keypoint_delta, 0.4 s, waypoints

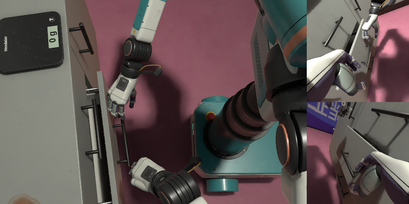R -92 1023 318, 2 94 -33, -56 -26 -79, 40, tips 15 20 122, 21 75 123, 4 75 123, -13 76 119, -28 78 107. L -1 895 88, 11 99 -7, 82 -13 -56, 40, tips 15 -20 122, 21 -75 123, 4 -75 123, -12 -75 119, -28 -77 107. Camera 1497, 0 95 32, 100 0 0

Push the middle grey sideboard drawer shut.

R449499492498499496502501503t500500500r499500500l500500500 L501500501503499496496500502t500499500m500501500r500500500l500501500
